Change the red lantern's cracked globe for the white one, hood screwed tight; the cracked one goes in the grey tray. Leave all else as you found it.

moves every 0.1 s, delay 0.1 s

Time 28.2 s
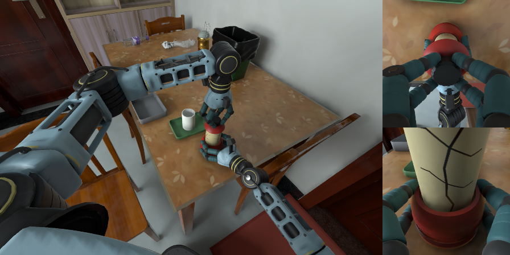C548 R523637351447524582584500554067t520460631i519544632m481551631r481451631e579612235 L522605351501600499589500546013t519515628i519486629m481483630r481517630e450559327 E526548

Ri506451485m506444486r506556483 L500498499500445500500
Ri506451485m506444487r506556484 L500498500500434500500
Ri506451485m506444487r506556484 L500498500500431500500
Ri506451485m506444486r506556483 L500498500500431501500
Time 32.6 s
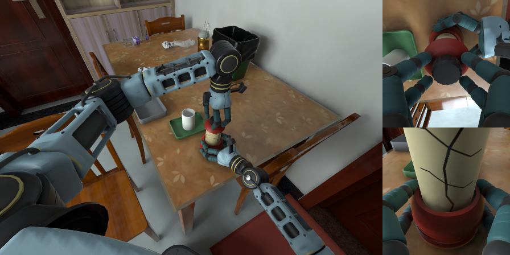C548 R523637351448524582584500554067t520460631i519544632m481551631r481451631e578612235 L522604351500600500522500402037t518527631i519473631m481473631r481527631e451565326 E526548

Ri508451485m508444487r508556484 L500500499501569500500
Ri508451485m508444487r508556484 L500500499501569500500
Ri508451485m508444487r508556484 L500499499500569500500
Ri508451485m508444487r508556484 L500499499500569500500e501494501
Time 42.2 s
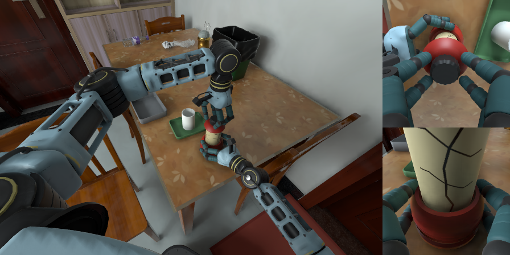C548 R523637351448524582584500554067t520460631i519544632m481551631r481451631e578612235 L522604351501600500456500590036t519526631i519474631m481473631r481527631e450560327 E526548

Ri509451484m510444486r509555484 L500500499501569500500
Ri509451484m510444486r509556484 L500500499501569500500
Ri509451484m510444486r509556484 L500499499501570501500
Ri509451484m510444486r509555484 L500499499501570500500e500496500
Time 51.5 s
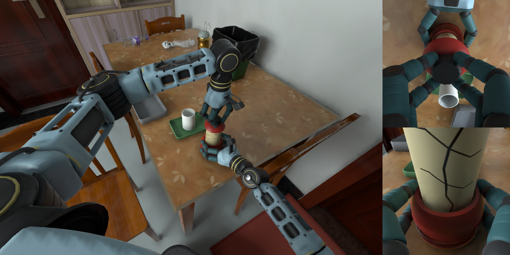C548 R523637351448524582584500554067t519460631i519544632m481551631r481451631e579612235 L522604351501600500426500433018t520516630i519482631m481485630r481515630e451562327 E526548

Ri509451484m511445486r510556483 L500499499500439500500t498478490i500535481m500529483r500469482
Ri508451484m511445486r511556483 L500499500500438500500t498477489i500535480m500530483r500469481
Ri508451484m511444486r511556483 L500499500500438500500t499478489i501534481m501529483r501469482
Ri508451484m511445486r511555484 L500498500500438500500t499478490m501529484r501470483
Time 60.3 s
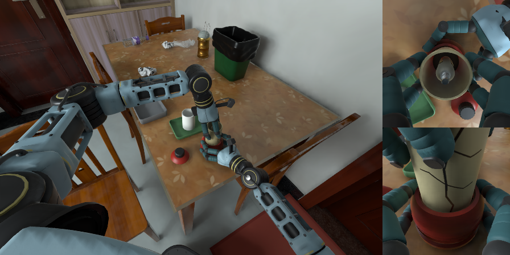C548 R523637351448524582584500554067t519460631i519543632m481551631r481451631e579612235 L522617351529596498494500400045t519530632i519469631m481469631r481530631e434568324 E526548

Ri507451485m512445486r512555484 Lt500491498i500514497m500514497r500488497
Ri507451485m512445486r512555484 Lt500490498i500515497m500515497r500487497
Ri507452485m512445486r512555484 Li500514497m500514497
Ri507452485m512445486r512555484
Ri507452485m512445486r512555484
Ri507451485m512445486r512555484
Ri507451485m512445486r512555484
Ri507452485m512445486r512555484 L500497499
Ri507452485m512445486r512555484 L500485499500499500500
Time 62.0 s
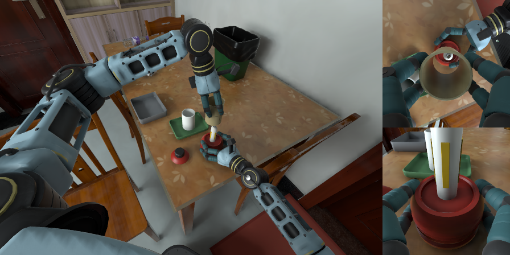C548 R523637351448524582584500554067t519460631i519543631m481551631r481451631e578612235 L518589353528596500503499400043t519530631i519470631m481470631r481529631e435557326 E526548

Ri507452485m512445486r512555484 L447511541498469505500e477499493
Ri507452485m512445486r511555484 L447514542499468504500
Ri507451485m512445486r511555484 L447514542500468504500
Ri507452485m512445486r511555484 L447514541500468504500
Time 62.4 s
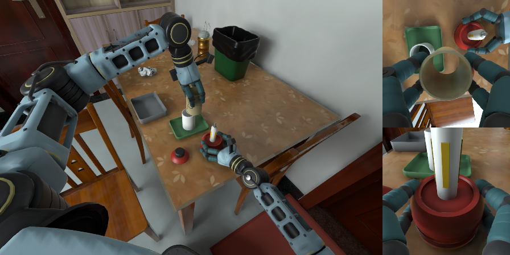C548 R523637351448524582584500554067t519460631i519543631m481551631r481451631e579612235 L501591367522597506538497407043t519530631i519470631m481470631r481529631e427556323 E526548

Ri507452485m512445486r511555484 L447514541501469503500
Ri507452485m512445486r511555484 L448515541501469502500
Ri507452485m512445486r511555484 L448515541502469502500
Ri507452485m512445486r511555484 L448515541503468502500e495499498
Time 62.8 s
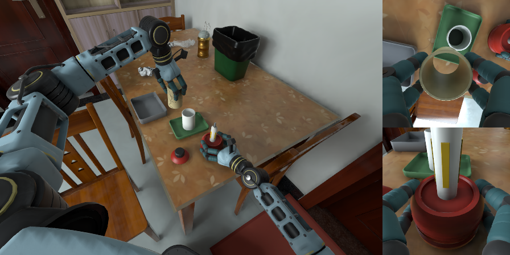C548 R523637351448524582584500554067t519460631i519543631m481551631r481451631e579612235 L483596382516598513569499428043t519530631i519470631m481470631r481529631e422557321 E526548

Ri507451485m512445486r511555484 L447514541504468501500
Ri507452485m512445486r511555484 L447514541504469500500
Ri507452485m512445486r511555484 L448515541505469499500
Ri507452485m512445486r511555484 L451520539505468499500
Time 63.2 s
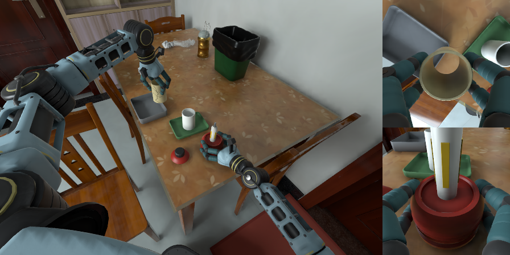C548 R523636351448524582584500554067t519460631i519543631m481551631r481451631e579612235 L464601396508598520591501458043t519530631i519470631m481470631r481529631e420557320 E526548

Ri507452485m512444486r511555484 L455526535506469499500
Ri507452485m512444486r511555484 L467531525505474499500
Ri507452485m512445486r511555484 L480530515505481499500
Ri507452485m512445486r511555484 L492521506503489500500
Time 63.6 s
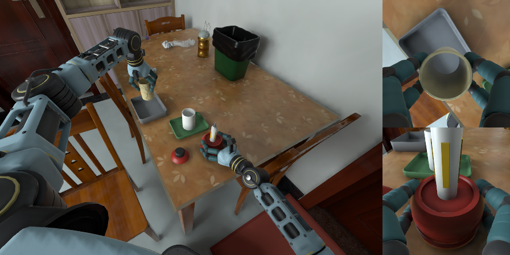C548 R523636351448524582584500554067t519460631i519543631m481551631r481451631e579612235 L448609409502596526600500493043t519530631i519470631m481470631r481529631e423559321 E526548

Ri507452485m512445486r511555484
Ri507452485m512444486r511555484 L501503499
Ri507452485m512444486r511555484 L501500499
Ri507452485m512445486r511555484 L501499499501500500500
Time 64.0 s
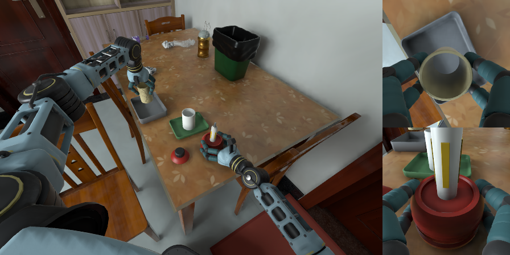C548 R523636351448524582584500554067t519460631i519543631m481551631r481451631e579612235 L446615411500596529600500503043t519530631i519470631m481470631r481529631e424562321 E526548

Ri507452485m512445486r511555484
Ri507452485m512444486r511555484
Ri507452485m512444486r511555484 L500501499
Ri507452485m512444486r511555484 L500511499
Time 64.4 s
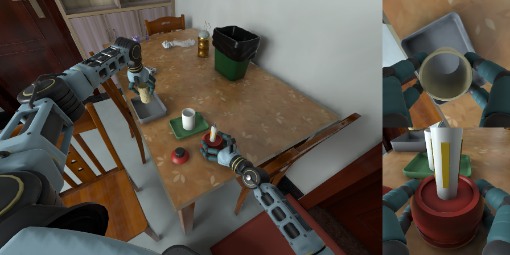C548 R523636351448524582584500554067t519460631i519543631m481551631r481451631e579612235 L446615411500596529600500503043t519530631i519470631m481470631r481529631e423562321 E526548

Ri507452485m512445486r511555484 L501522499
Ri507452485m512444486r511555484 L502529499500500501500
Ri507452485m512444486r511555484 L502530499
Ri507452485m512444486r511555484 L501525499
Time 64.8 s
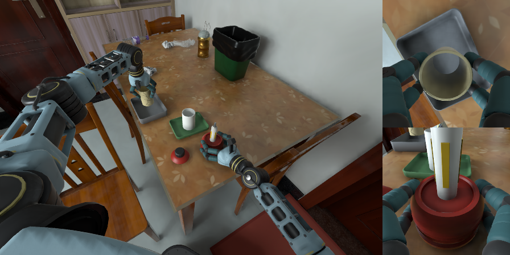C548 R523636351448524582584500554067t519460631i519543631m481551631r481451631e579612235 L446621411499596529600500503043t519530631i519470631m481470631r481529631e425564321 E526548

Ri507452485m512445486r511555484 L500520498t500493499i500510498m500510498r500491498
Ri507452485m512445486r511555484 L500512498t500498500i500503500m500504500r500497500
Ri507452485m512444486r511555484 Lt500501500i500499500m500499500r500501500
Ri507452485m512444486r511555484 Lt500503500i500497500m500497500r500503500
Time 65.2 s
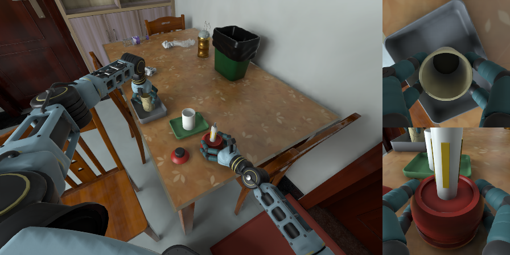C548 R523636351448524582584500554067t519460631i519543631m481551631r481451631e579612235 L446629411499596529600500503044t519530631i519470631m481470631r481529631e426567321 E526548

Ri507452485m512444486r511555484 Lt500505500i500495500m500495500r500505500
Ri507452485m512444486r511555484 Lt500512500i500488500m500488500r500513500
Ri507452485m512444486r511555484 Lt500510500i500491500m500490500r500510500
Ri507452485m512444486r511555484 Lt500505500m500494500
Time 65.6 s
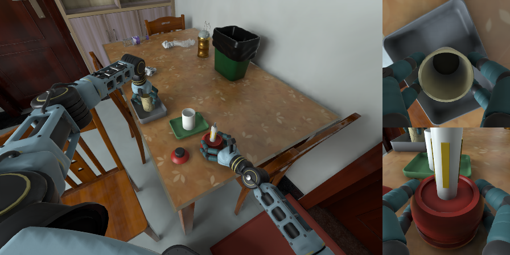C548 R523636351448524582584500554067t519460631i519543631m481551631r481451631e579612235 L446629411499596529600500503057t519537631i519464631m481464631r481535631e426567321 E526548

Ri507452485m512444486r511555484
Ri507452485m512444486r511555484
Ri507452485m512444486r511555484
Ri507452485m512444486r511555484
Ri507452485m512444486r511555484
Ri507452485m512444486r511555484
Ri507452485m512444486r511555484
Ri507452485m512444486r511555484
Ri507452485m512444486r511555484
Ri507452485m512444486r511555484
Ri507452485m512444486r511555484 L501499499
Ri507452485m512444486r511555484 L501498499
Ri507452485m512444486r511555484
Ri507452485m512444486r511555484
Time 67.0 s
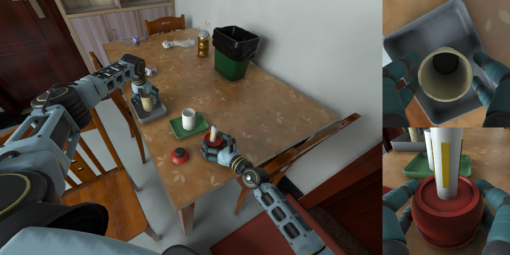C548 R523636351448524582584500554067t519460631i519543631m481551631r481451631e579612235 L446629411499596529600500503067t519542631i519458631m481458631r481542631e426567321 E526548

Ri507452485m512444486r511555484
Ri507452485m512444486r511555484
Ri507452485m512444486r511555484
Ri507452485m512444486r511555484 L501492497e498494500
Ri507452485m512444486r511555484 L501478495
Ri507452485m512444486r511555484 L505463489501502500500t499501500i500499500m500499500r500501500
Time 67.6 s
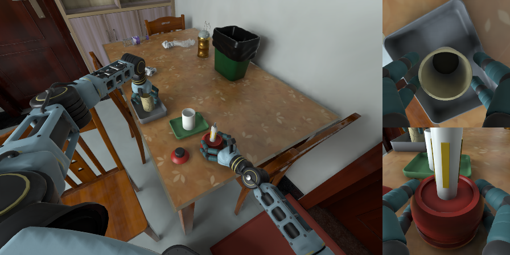C548 R523636351448524582584500554067t519460631i519543631m481551631r481451631e579612235 L447628410499596529600500503067t519542631i519458631m481458631r481542631e426567321 E526548

Ri507452485m512444486r511555484 L513454482500504500500
Ri507452485m512444486r511555484 L527459474500507500500
Ri507452485m512444486r511555484 L541473467500510500500m500499500r500501500
Ri507452485m512444486r511555484 L552487463500512499500
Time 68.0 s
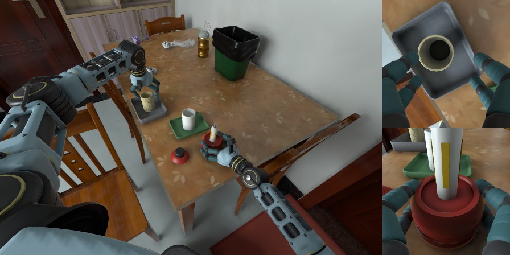C548 R523637351448524582584500554067t519460631i519543631m481551631r481451631e579612235 L452614405500595530600501498069t518543631i519458631m481458631r481542631e419562319 E526548

Ri507452485m512444486r511555484 L558495461500513499500e498499499
Ri507452485m512444486r511555484 L559497461500514499500
Ri507452485m512444486r511555484 L559497461500514499500
Ri507452485m512444486r511555484 L559497461500514499500
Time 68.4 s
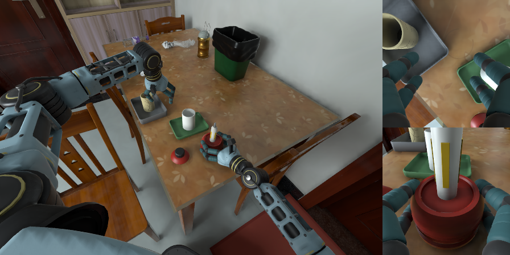C548 R523637351448524582584500554067t519460631i519543631m481551631r481451631e579612235 L471612392505595531598500482069t518543631i519457631m481457631r481543631e417562318 E526548

Ri507452485m512444486r511555484 L559497461501513499500
Ri507452485m512444486r511555484 L555498463501512500500
Ri507452485m512444486r511555484 L546498469501511500500e515501507
Ri507452485m512444486r511555484 L532499477500508500500
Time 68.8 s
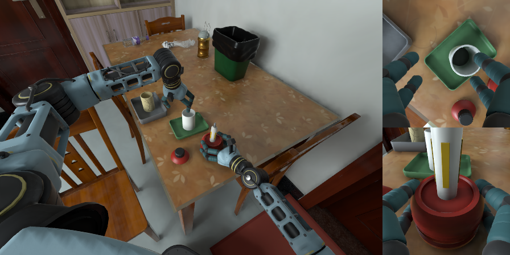C548 R523637351448524582584500554067t519460631i519543631m481551631r481451631e579612235 L491612380510594531595501468069t518543631i519457631m481457631r481543631e421563320 E526548

Ri507452485m512444486r511555484 L518499487
Ri507452485m512444486r511555484
Ri507452485m512444486r511555484
Ri507452485m512444486r511555484
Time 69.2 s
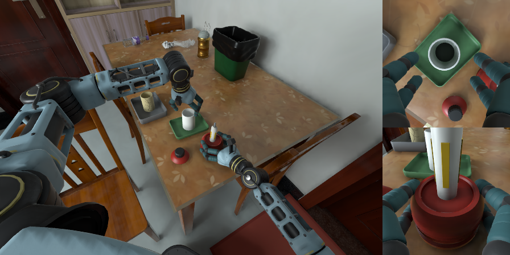C548 R523637351448524582584500554067t519460631i519543631m481551631r481451631e579612235 L497611375512594531593500463069t518543631i519457631m481457631r481543631e424563321 E526548

Ri507452485m512444486r511555484
Ri507452485m512444486r511555484 L500506501t500498500i500503500m500502500r500497500
Ri507452485m512444486r511555484 L501517504t500494500i500509500m500508500r500491500
Ri507452485m512444486r511555484 L501529507t500498500i500503500m500502500r500497500
Ri507452485m512444486r511555484 L502536509500500499500t500494500i500508500m500508500r500491500
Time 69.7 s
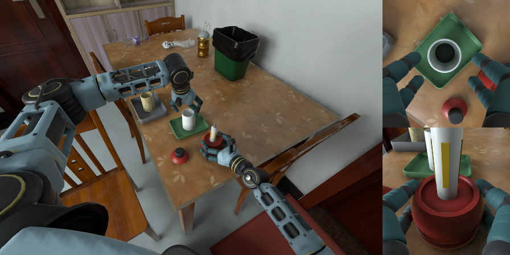C548 R523637351448524582584500554067t519460631i519543631m481551631r481451631e579612235 L497615376512595530593500463061t518539631i519462631m481461631r481538631e424563322 E526548

Ri507452485m512444486r511555484 L501536508t501500500i500498500m500499500r500501500
Ri507452485m512444486r511555484 L502530507t500501500i500498500r500502500
Ri507452485m512444486r511555484 L501520505t500502500
Ri507452485m512444486r511555484 L501510502
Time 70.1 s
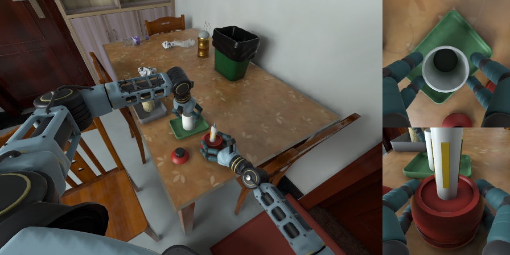C548 R523637351448524582584500554067t519460631i519543631m481551631r481451631e579612235 L498627379513595530593499463060t519539631i519462631m481462631r481537631e426568321 E526548

Ri507452485m512444486r511555484
Ri507452485m512444486r511555484
Ri507452485m512444486r511555484 Lt500488500i500512500m500512500r500488500
Ri507452485m512444486r511555484
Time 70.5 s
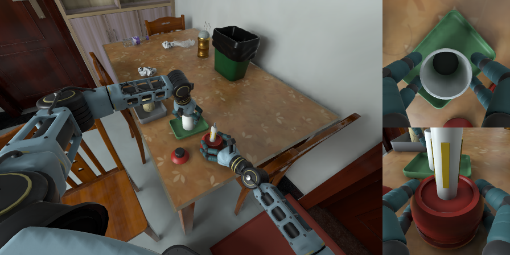C548 R523637351448524582584500554067t519460631i519543631m481551631r481451631e579612235 L498628380513594530593499463060t518538631i519462631m481461631r481538631e427569322 E526548

Ri507452485m512444486r511555484 Lt500490500i500511500m500511500r500489500
Ri507452485m512444486r511555484 Lt500498499i500505499m500505499r500495499
Ri507452485m512444486r511555484 Lt500494498i500510497m500510497r500491497
Ri507452485m512444486r511555484 Lt500491497i500515496m500515496r500486496
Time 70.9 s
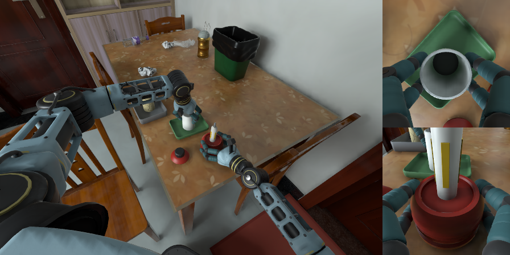C548 R523637351448524582584500554067t519460631i519543631m481551631r481451631e579612235 L498628380513594530593499463045t518530631i519469631m481469632r481530631e427569321 E526548

Ri507452485m512444486r511555484
Ri507452485m512444486r511555484
Ri507452485m512444486r511555484
Ri507452485m512444486r511555484 Lt500492499
Ri507452485m512444486r511555484
Ri507452485m512444486r511555484
Ri507452485m512444486r511555484 L500492499500502500500
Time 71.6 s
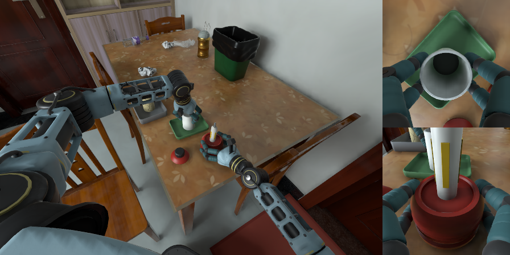C548 R523637351448524582584500554067t519460631i519543631m481551631r481451631e579612235 L498628380513594530593499463042t519529631i519470631m481470631r481529631e427569321 E526548

Ri507452485m512444486r511555484 L500479499500504501500
Ri507452485m512444486r511555484 L502462498499507501500
Ri507452485m512444486r511555484 L504448495499511502500e500480504
Ri507452485m512444486r511555484 L508440490498517502500e502476505
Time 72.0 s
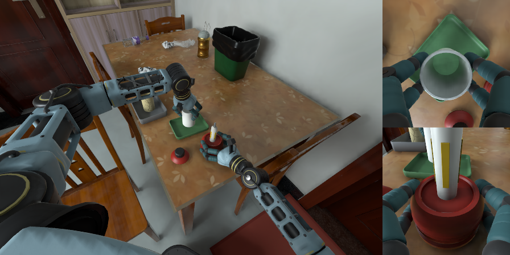C548 R523637351448524582584500554067t519460631i519543631m481551631r481451631e579612235 L498620379514595529591500458042t519529631i519470631m481470631r481529631e427567322 E526548

Ri507452485m512444486r511555484 L513438483498524502500
Ri507452485m512444486r511555484 L520442475497530502500
Ri507452485m512444486r511555484 L526448468497535502500
Ri507452485m512444486r511555484 L531454462497539502500
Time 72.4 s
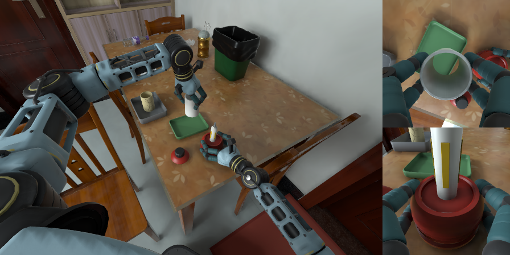C548 R523636351448524582584500554067t519460631i519543631m481551631r481451631e579612235 L503600374519596523575501434042t519529631i519471631m481470631r481529631e427559323 E526548

Ri507452485m512444486r511555484 L534458459498541501500
Ri507452485m512444486r511555484 L535464457499543499500
Ri507452485m512444486r511555484 L535471456500546497500
Ri507452485m512444486r511555484 L530486462500543496500
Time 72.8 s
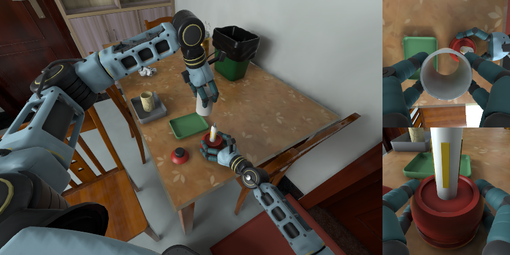C548 R523636351448524582584500554067t519460631i519543631m481551631r481451631e579612235 L514586360526596510536500407042t519529631i519471631m481470631r481529631e432555325 E526548

Ri507452485m512444486r511555484 L521503473501536495500e508503502
Ri507452485m512444486r511555484 L512513485500524496500
Ri507452485m512444486r511555484 L505511493500513497500
Ri507452485m512444486r511555484
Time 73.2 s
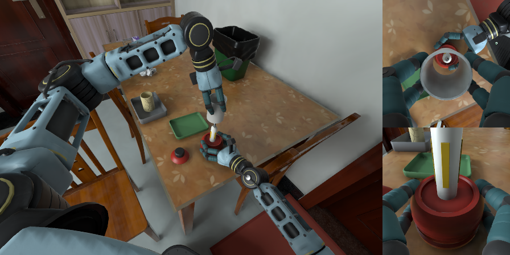C548 R523637351448524582584500554067t519460631i519543631m481551631r481451631e579612235 L521587351532595499497500400042t519529631i519471631m481470631r481529631e435556326 E526548

Ri507452485m512444486r511555484
Ri507452485m512444486r511555484
Ri507452485m512444486r511555484
Ri507452485m512444486r511555484 L500506499500500501500
Ri507452485m512444486r511555484 L501516499500500502500
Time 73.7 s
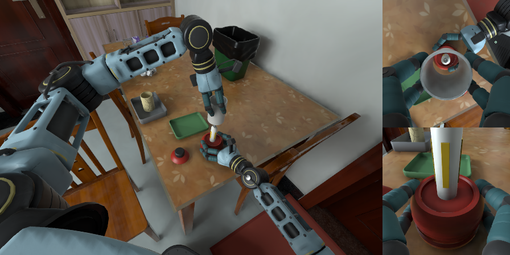C548 R523637351448524582584500554067t519460631i519543631m481551631r481451631e579612235 L522587351533594498494500400042t519529631i519471631m481470631r481529631e435557326 E526548

Ri507452485m512444486r511555484 L501530500
Ri507452485m512444486r511555484 L501542500
Ri507452485m512444486r511555484 L500549500500500501500
Ri507452485m512444486r511555484 L499552499
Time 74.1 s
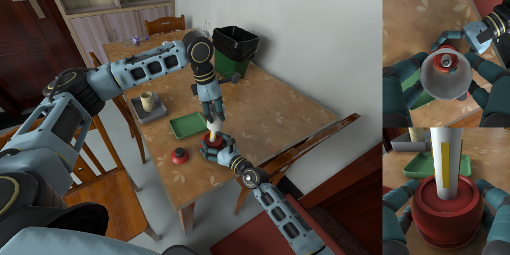C548 R523637351448524582584500554067t519460631i519543631m481551631r481451631e579612235 L522598351531595498494500400042t519529631i519471631m481470631r481529631e435560325 E526548

Ri507452485m512444486r511555484 L499546499
Ri507452485m512444486r511555484 L500536498
Ri507452485m512444486r511555484 L500524498
Ri507452485m512444486r511555484 L500517499
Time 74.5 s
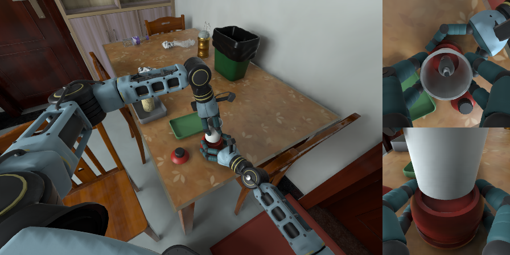C548 R523637351448524582584500554067t519460631i519543631m481551631r481451631e579612235 L522613351531595498494499400042t519529631i519471631m481470631r481529631e434566324 E526548

Ri507452485m512444486r511555484 L500511499
Ri507452485m512444486r511555484
Ri507452485m512444486r511555484
Ri507452485m512444486r511555484
